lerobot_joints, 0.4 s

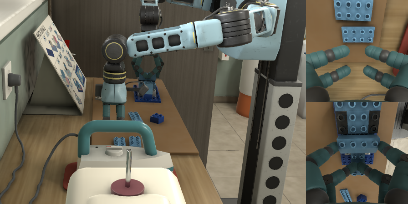R joints 99 18 -104 104 -83 77 87, 392 -2 90, -2 -1 -100, -100 5 2, 56, tips 19 -34 130, 19 39 131, -19 5 124, -19 -5 124. L joints 94 60 -108 70 -83 76 98, 533 443 57, 0 0 -100, 1 100 0, 20, tips 19 18 109, 19 -18 109, -19 -18 109, -19 18 109. Torso joints 656. Base. Camera 583 1559 506, -13 -94 -31, -99 12 6
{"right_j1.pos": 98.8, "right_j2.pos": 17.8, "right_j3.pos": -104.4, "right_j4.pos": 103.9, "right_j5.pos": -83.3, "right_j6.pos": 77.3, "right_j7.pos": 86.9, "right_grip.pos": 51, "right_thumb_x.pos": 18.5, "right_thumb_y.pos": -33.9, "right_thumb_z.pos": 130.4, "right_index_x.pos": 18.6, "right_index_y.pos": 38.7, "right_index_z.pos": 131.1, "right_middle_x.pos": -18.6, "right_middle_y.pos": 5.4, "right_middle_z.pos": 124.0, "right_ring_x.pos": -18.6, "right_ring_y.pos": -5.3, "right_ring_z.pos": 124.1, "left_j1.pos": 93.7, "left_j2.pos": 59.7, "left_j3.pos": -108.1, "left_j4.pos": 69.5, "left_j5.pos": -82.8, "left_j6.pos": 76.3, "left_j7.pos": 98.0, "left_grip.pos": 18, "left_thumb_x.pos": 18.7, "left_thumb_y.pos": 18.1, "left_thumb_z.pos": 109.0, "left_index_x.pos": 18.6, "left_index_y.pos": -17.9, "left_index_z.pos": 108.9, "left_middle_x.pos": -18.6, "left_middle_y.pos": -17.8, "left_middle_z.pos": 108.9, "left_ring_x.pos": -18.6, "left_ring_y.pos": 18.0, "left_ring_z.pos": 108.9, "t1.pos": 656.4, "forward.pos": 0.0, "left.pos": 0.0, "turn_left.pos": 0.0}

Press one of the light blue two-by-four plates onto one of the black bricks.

{"right_j1.pos": 97.8, "right_j2.pos": 17.9, "right_j3.pos": -105.4, "right_j4.pos": 104.0, "right_j5.pos": -84.7, "right_j6.pos": 76.3, "right_j7.pos": 87.0, "right_grip.pos": 38, "right_thumb_x.pos": 18.5, "right_thumb_y.pos": -2.2, "right_thumb_z.pos": 120.4, "right_index_x.pos": 18.6, "right_index_y.pos": -10.4, "right_index_z.pos": 112.1, "right_middle_x.pos": -18.6, "right_middle_y.pos": -8.4, "right_middle_z.pos": 116.1, "right_ring_x.pos": -18.6, "right_ring_y.pos": 8.5, "right_ring_z.pos": 116.2, "left_j1.pos": 93.7, "left_j2.pos": 59.7, "left_j3.pos": -108.1, "left_j4.pos": 69.5, "left_j5.pos": -82.8, "left_j6.pos": 76.3, "left_j7.pos": 98.0, "left_grip.pos": 18, "left_thumb_x.pos": 18.7, "left_thumb_y.pos": 18.3, "left_thumb_z.pos": 109.1, "left_index_x.pos": 18.6, "left_index_y.pos": -18.2, "left_index_z.pos": 109.0, "left_middle_x.pos": -18.6, "left_middle_y.pos": -18.1, "left_middle_z.pos": 109.1, "left_ring_x.pos": -18.6, "left_ring_y.pos": 18.2, "left_ring_z.pos": 109.0, "t1.pos": 656.4, "forward.pos": 0.1, "left.pos": -0.1, "turn_left.pos": 0.0}
